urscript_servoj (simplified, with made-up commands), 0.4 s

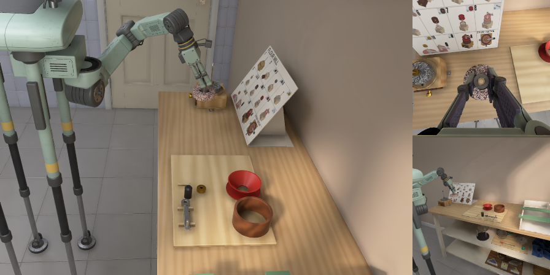R joints -69 104 53 120 81 94 -50, 671 20 1079, 48 -7 -87, -13 -99 1, 23. Torso joints 615. Base. Camera 487 -1272 1710, 13 81 -57, 99 -10 8
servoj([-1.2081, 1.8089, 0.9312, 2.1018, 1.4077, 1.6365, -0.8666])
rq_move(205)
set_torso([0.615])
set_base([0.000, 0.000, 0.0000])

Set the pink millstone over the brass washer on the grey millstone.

servoj([-1.2955, 1.8326, 0.9279, 1.9266, 1.4425, 1.6952, -0.7922])
rq_move(255)
set_base([0.000, 0.000, -0.0001])
